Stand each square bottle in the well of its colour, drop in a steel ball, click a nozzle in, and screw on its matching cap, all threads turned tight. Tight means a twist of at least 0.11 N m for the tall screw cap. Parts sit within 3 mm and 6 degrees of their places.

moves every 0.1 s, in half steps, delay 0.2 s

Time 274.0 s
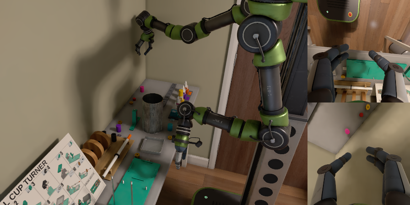C532 R482667668470595497419473449035t500473646i512525646m488526646e554614608 L531714464500600500470500405047t500533645i512469647m488469647e612652439

R501552496e498552499 L502554499e498554501
R503548497e498552499 L502552499e498554501
R503552497e498552499 L502554499e498554501
R502550499e498550501 L501552498e498554501
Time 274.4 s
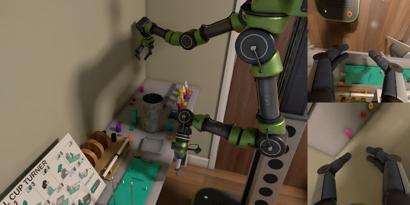C532 R482676668470595497419473449035t500473646i512525646m488526646e554623608 L531723464500600500470500405047t500533645i512469647m488469647e612662439

R502550499e498550501 L501550498e498554501
R501550498e498550501 L501552498e498554501
R501550498e498550499 L501552498e498554501
R501552498e498552499 L502554499e498554501
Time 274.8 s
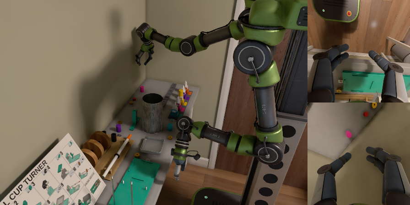C532 R482685668470595497419473449035t500473646i512525646m488526646e554632608 L531732463500600500470500405047t500533645i512469647m488469647e612671439

R502552499e500552500 L502554499e498554501
R502550499e500552500 L502552499e498554501
R502550499e500552500 L501550498e498554501
R503552497e498552499 L501554498e498554501
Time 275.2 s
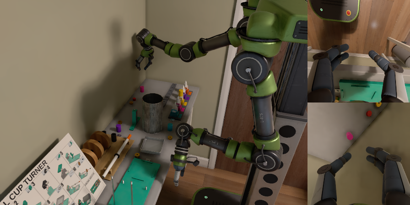C532 R482695668470595497419473449035t500473646i512525646m488526646e554643608 L531742463500600500470500405047t500533645i512469647m488469647e612682439

R501552496e498552499 L501554498e498554501
R501550496e498552499 L501552498e498554501
R501552498e498552501 L501552498e498554501
R502550499e498552501 L502552499e498554501
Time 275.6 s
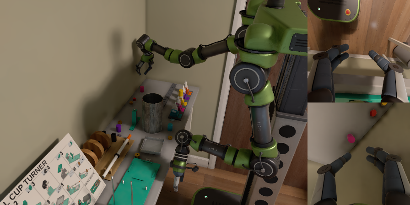C532 R482705668470595497419473449035t500473646i512525646m488526646e554653608 L531752463500600500470500405047t500533645i512469647m488469647e612691439

R502552499e499552502 L502554501e498554501
R502550499e500552500 L502552501e498554501
R502548499e498550499 L501550498e498554501
R502542499e498550501 L501546498e499554502
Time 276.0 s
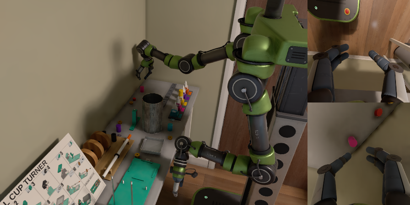C532 R482714668470595497419473449035t500473646i512525646m488526646e554662608 L531761464500600500470500405047t500533645i512469647m488469647e612701439

R501534498e498546501 L501538498e499550502
R501526498e498534501 L502528499e499538502
R501516498e498520499 L502516499e498522501
hold
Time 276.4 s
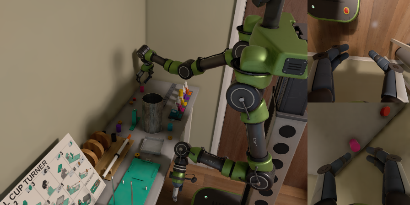C532 R482720668470595497419473449035t500473646i512525646m488526646e554668608 L531767463500600500470500405047t500533645i512469647m488469647e612707439

hold
L501502498
hold
hold
R502502499
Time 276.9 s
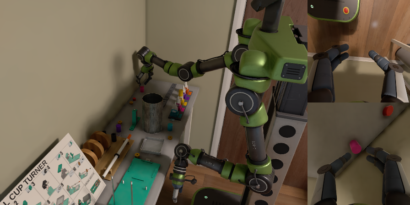C532 R482723668470595497419473449035t500473646i512525646m488526646e553671608 L531769463500600500470500405047t500533645i512469647m488469647e612710439

R503506497
R503520497
R501534496
R501542496
R501540498
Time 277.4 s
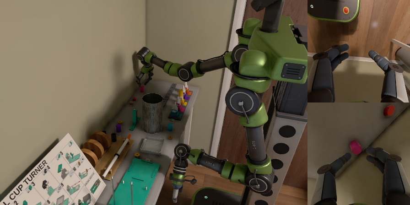C532 R482724668470595497419473449035t500473646i512525646m488526646e554671608 L531770463500600500470500405047t500533645i512469647m488469647e612710439

R502530499
R502516499
R502506499
hold
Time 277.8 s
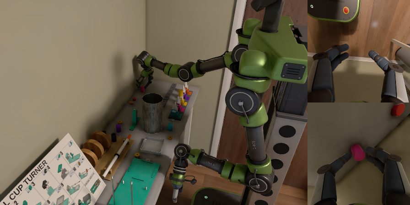C532 R482731668470595497419473449035t500473646i512525646m488526646e554671608 L531770463500600500470500405047t500533645i512469647m488469647e612710439

hold
hold
R501498496t500505500i500496501m500497501
Ri500495501m500496501
Rt500506500i500495500m500496500
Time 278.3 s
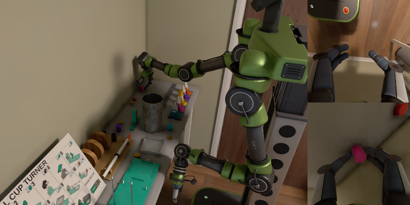C532 R482732668470595497419473449035t500473646i512525646m488526646e554672608 L531770463500600500470500405047t500533645i512469647m488469647e612710439

Rt500506500i500494500m500494500
Rt500506500i500493500m500494500
Rt500501500i500497500m500498500
Rt500505498i500496498m500497499
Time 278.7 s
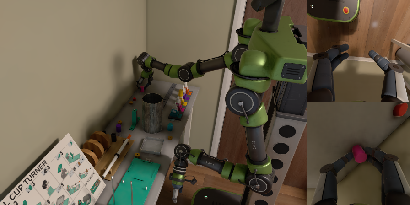C532 R482732667470595497419473449025t500479646i512520647m488522647e554672608 L531770463500600500470500405047t500533645i512469647m488469647e612710439

Rt500510496i500493497m500494497
Rt500513494i500491496m500491496
R501498498501500502500t500512495
Rt500512496i500490497
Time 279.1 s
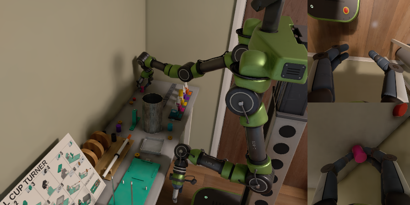C532 R482732667470595497419473449022t500481646i512519647m488520647e554672608 L531770463500600500470500405047t500533645i512469647m488469647e612710439

Rm500491498
hold
hold
R502496499 L500498500
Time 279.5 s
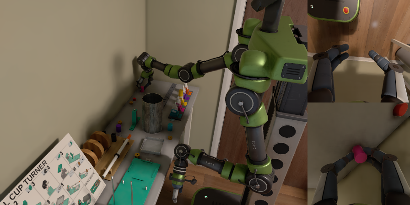C532 R482732667469595498419472449021t500482645i512519647m488520646e554672607 L531770463500600500470500405047t500533645i512469647m488469647e612710439

R502490499e498488501 L500492500e498494501
R502482499e498478501 L501484498e498484501
R502470499e498468501 L502474499e499472502
R502462499e498458501 L502464499e499464502
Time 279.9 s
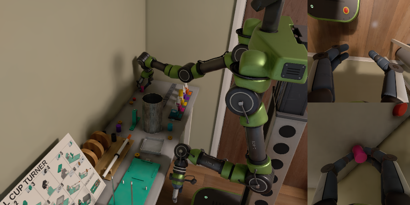C532 R482732667469595498419472449021t500482645i512519647m488520646e554672607 L531769464500600500470500405047t500533645i512469647m488469647e612710439

R503452497e498450501 L502454499e498456501
R501444496e498444501 L501446498e498450501
R501436496e498442501 L501438498e499446502
R501430498e498440501 L501432498e499446502
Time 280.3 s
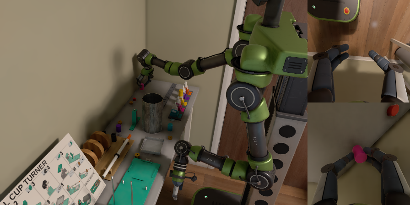C532 R482726668469595498419472449021t500482645i512519647m488520646e554667607 L531764464500600500470500405047t500533645i512469647m488469647e612704439

R502434499e498440501 L502436499e498446501
R502438499e498440501 L502440499e498446501
R502442499e498440501 L500444500e498446501
R502442499e498440501 L500444500e498446501
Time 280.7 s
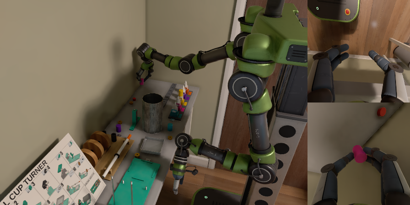C532 R482714667469595498419472449021t500482645i512519647m488520646e554655607 L531751463500600500470500405047t500533645i512469647m488469647e612692439

R502442499e498440501 L501444498e498446501
R502442499e498440501 L501444498e499446502
R503444497e498440501 L501446498e499446502
R501444496e498440501 L502446499e498446501
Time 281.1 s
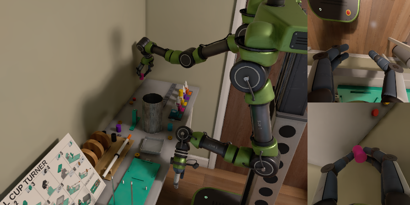C532 R482704668469595498419472449021t500482645i512519647m488520646e554645607 L531742464500600500470500405047t500533645i512469647m488469647e612683439

R501442496e498440501 L502444499e498446501
R501442498e498440501 L502444499e498446501
R502442499e498440501 L501444498e498446501
R502440499e498440501 L501444498e498446501
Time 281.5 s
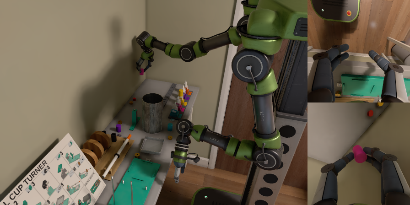C532 R482695667469595498419472449021t500482645i512519647m488520646e554636607 L531732464500600500470500405047t500533645i512469647m488469647e612673439

R503444497e498440501 L501446498e498446501
R503444497e498440501 L501444498e498446501
R503444497e498440501 L502444499e498446501
R502442499e498440501 L502444499e498446501
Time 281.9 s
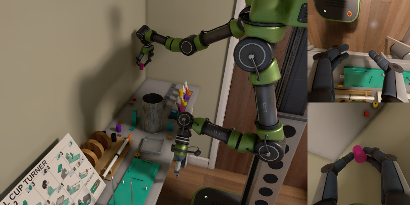C532 R482686668469595498419472449021t500482645i512519647m488520646e554629607 L531724463500600500470500405047t500533645i512469647m488469647e612666439

R502440499e498440501 L502442499e498446501
R502440499e498440501 L501444498e498446501
R501440496e498440501 L501444498e498446501
R501442496e498440501 L501446498e498446501
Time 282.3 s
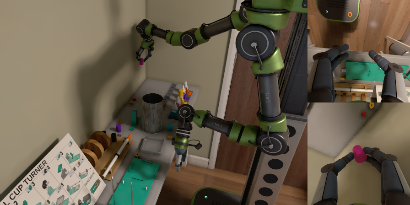C532 R482676668469595498419472449021t500482645i512519647m488520646e554617607 L531713464500600500470500405047t500533645i512469647m488469647e612654439

R501442496e498440501 L502444499e498446501
R502442499e498440501 L502442499e498446501
R502442499e498440501 L502444499e498446501
R502446499e498440501 L501448498e498446501
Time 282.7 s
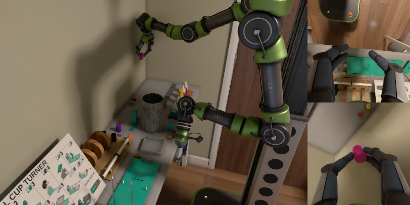C532 R482666667469595498419472449021t500482645i512519647m488520646e554607607 L531704464500600500470500405047t500533645i512469647m488469647e612645439

R503452497e498440501 L501454498e498446501
R503460497e498444501 L501460498e498452501
R503468497e498456501 L502470499e498464501
R503478497 L502482499
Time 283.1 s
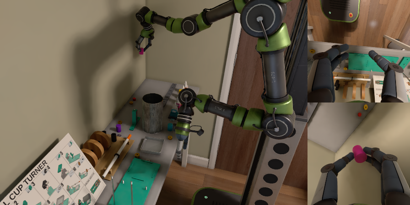C532 R482658668469595498419472449021t500482645i512519647m488520646e554598607 L531695464500600500470500405047t500533645i512469647m488469647e612635439

hold
hold
R501496498 L501496498
hold
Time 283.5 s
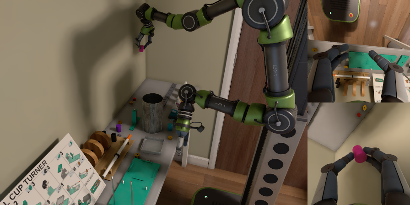C532 R482655667469595498419472449021t500482645i512519647m488520646e554596607 L531693464500600500470500405047t500533645i512469647m488469647e612633439

hold
hold
R506498495500498500500
R509500492500494500500
R520510483498484499500
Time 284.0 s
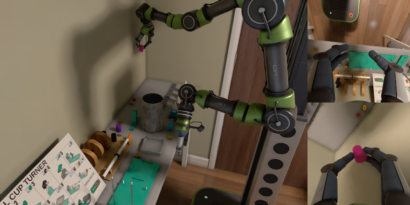C532 R482655668469595498419472449021t500482645i512519647m488520646e554595607 L531692464500600500470500405047t500533645i512469647m488469647e612633439

R532520470498474499500
R552538451498456499500
R570550434500440500500
R586562417500428500500
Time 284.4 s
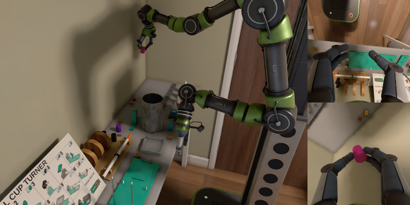C532 R486658663470595492427472438021t500482645i512519647m488520646e559604604 L531692464500600500470500405047t500533645i512469647m488469647e612633439

R594566410500420500500
R598568404500418500500
R598568404502416501500
R598570404502416499500
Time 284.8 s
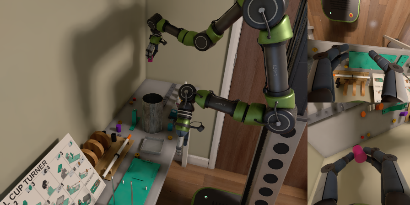C532 R499668651475595481456472415021t500482645i512519647m488520646e571618595 L531692464500600500470500405047t500533645i512469647m488469647e612633439

R598570404502416499500
R598570404502418499500
R598570404502418501500
R598570404502420501500
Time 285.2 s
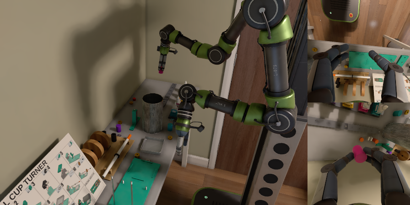C532 R518682632489596473507473404021t500482645i512519647m488520646e593634578 L531692464500600500470500405047t500533645i512469647m488469647e612633439

R595572408502422501500
R586572415502428499500
R574570428502438501500
R553562449502456501500
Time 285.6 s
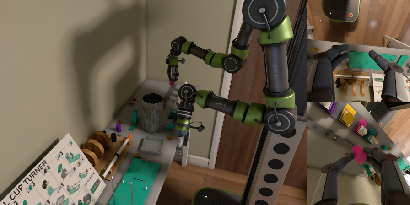C532 R532692618501596472545474414021t500482645i512519647m488520646e606638568 L531692463500600500470500405047t500533645i512469647m488469647e612633439

R535552469502474501500
R517536484
R506522494
hold
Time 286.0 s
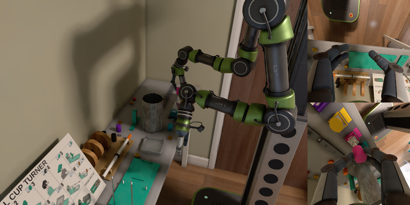C532 R541703610508596474565475428021t500482645i512519647m488520646e616639560 L531692463500600500470500405047t500533645i512469647m488469647e612633439

hold
R502500499
hold
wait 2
R500502500
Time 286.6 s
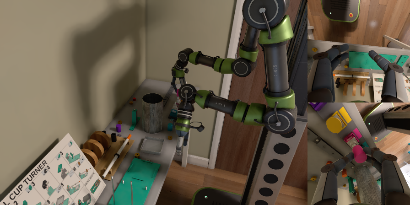C532 R541705609508596474565476428021t500482645i512519647m488520646e617639560 L531692463500600500470500405047t500533645i512469647m488469647e612633439

R499508502502498501500
R497516503
R499522502
R499524502
R502524501501502498500t500511497m500490497
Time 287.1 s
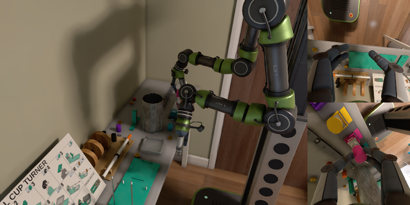C532 R541707610508596475566476429021t500482645i512519647m488520646e617639560 L531692463500600500470500405047t500533645i512469647m488469647e612633439

R502518501500510500500
R502514499500522500500
R502510499500542500500
R504510499500560500500
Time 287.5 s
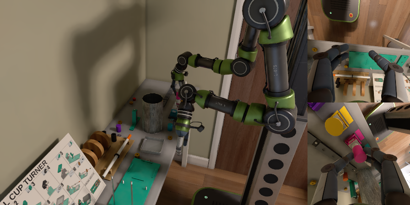C532 R541711610507596474562476425021t500481646i512518647m488519646e616639560 L531692463500600500470500405047t500533645i512469647m488469647e612633439

R506510500502580501500
R509512498502596501500
R507512498500614500500
R507512498500628500500
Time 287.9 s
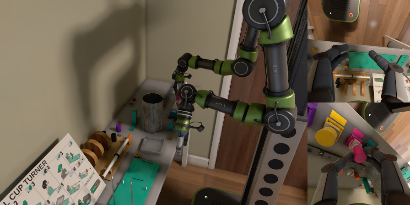C532 R541713610496596474526476406021t500481646i512518647m488519646e618639559 L531692463500600500470500405047t500533645i512469647m488469647e612633439

R505506497500638500500
R505502497501644498500
R506500495501646498500
R504500495501646498500
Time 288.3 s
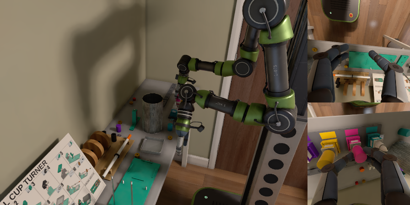C532 R542714610480596482462475411021t500481646i512518647m488519646e618639559 L531692463500600500470500405047t500533645i512469647m488469647e612633439

R502500492500646500500
R500500492500646500500
R500500494500644500500
R500500494498644499500
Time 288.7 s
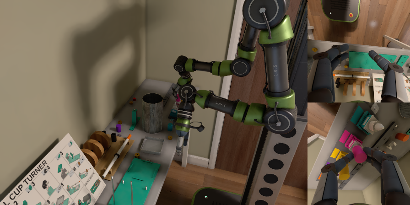C532 R542715609473596503408475471021t500481646i512518647m488519646e615638561 L531692463500600500470500405047t500533645i512469647m488469647e612633439

R497500495498644499500
R497500497498646499500
R497500497498646499500
R496500499498646499500
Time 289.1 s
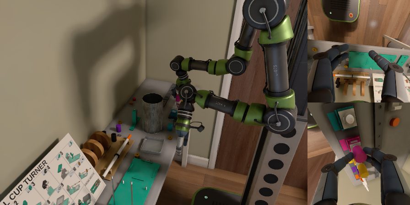C532 R541715608487596523423475559021t500481646i512518647m488519646e609638564 L531692463500600500470500405047t500533645i512469647m488469647e612633439

R496500501500646500500
R496500501500646500500
R496500501500646500500
R497500503499646502500
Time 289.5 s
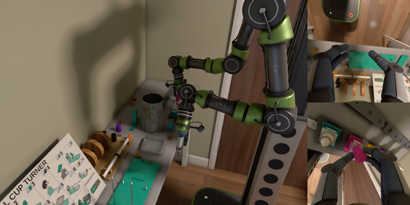C532 R541715608506596526483475595021t500481646i512518647m488519646e606638566 L531692463500600500470500405047t500533645i512469647m488469647e612633439

R498500506499646502500
R498500506499646502500
R501500504499644502500
R503502505500644500500
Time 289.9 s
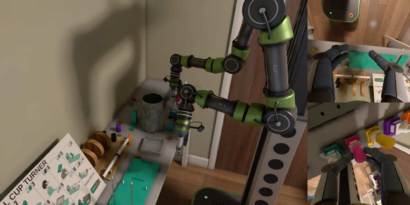C532 R540715609525596509569476568021t500481646i512518647m488519646e607638567 L531692463500600500470500405047t500533645i512469647m488469647e612633439

R505502506500644500500
R505500506500640500500
R503500503501616502500
R501500502502586501500
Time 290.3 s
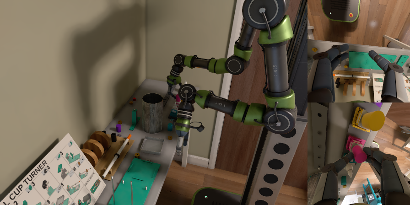C532 R540715610524596487597475493021t500481646i512518647m488519646e611638564 L531692463500600500470500405047t500533645i512469647m488469647e612633439

R502500501502550501500
hold
hold
hold
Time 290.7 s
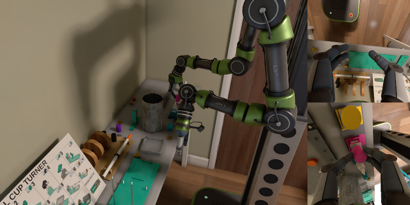C532 R540715610517597480588476458021t500481646i512518647m488519646e613638562 L531692463500600500470500405047t500533645i512469647m488469647e612633439

hold
hold
R502500499
hold
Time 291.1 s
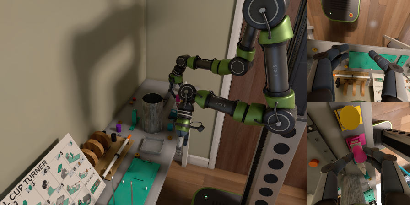C532 R540715610516597480587476457021t500481646i512518647m488519646e614638562 L531692463500600500470500405047t500533645i512469647m488469647e612633439

hold
R502500499500498500500t500510496i500492497m500493497
R502498499500496500500t500504499i500497499m500497499
R501498498500486500500t500499500i500501500m500501500
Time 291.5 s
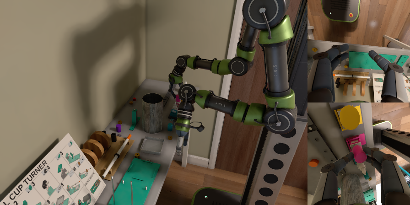C532 R540715610516597480587476457021t500481646i512518647m488519646e614638562 L531692463500600500470500405047t500533645i512469647m488469647e612633439

R501498498500470500500t500498500i500502500m500502500
R499498498500442500500t500497500i500503500m500503500
R499498496500414500500t500496500i500504500m500504500
R500498494500386500500t500493500i500505500m500506500
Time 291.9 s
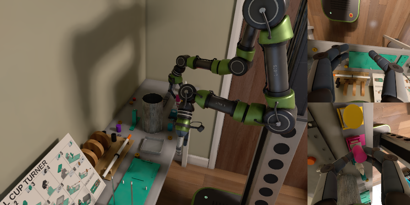C532 R540715610519597482591476467025t500479646i512520647m488521646e613638562 L531692463500600500470500405047t500533645i512469647m488469647e612633439

R500500492500368500500t500495500m500503500
R500498492500360500500
R500498494498356501500
R502498492498356501500
